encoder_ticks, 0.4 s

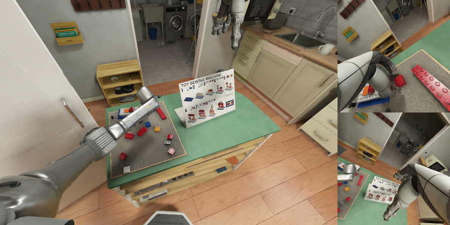R joints 89 59 -39 100 -103 100 -133, 584 -146 590, 0 0 -100, 99 16 0, 104, tips 9 -10 133, 25 112 135, 6 113 135, -11 113 131. L joints 45 15 -40 57 7 -67 65, 797 186 57, 0 0 -100, -92 -39 0, 51, tips 13 -17 134, 25 -85 136, 7 -84 135, -11 -43 71. Torso joints 889. Base. Camera 136 2 736, 67 3 -74, 4 -100 0
3057,2717,1602,3186,880,3191,536,104,9,-10,133,25,112,135,6,113,135,-11,113,131,2556,2222,1597,2700,2123,1290,2792,51,13,-17,134,25,-85,136,7,-84,135,-11,-43,71,889,0,0,2048

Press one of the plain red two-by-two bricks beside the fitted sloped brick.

3056,2717,1602,3186,880,3191,537,104,9,-10,133,25,112,135,7,113,135,-11,113,131,2558,2223,1588,2694,2127,1298,2798,52,13,-17,134,25,-84,136,7,-84,135,-11,-43,71,889,0,0,2048
